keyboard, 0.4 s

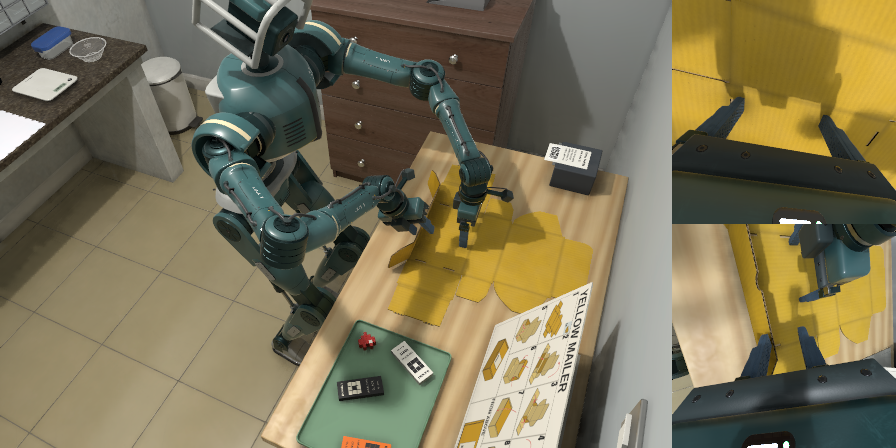R 128 1054 890, 51 85 12, 82 -44 -35, 39. L 266 1138 956, 3 100 0, -40 1 -92, 105. Base. Camera 1153, -6 75 66, 100 8 0

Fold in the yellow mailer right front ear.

R> a52 r2 w3 k5 e4 j13 x10
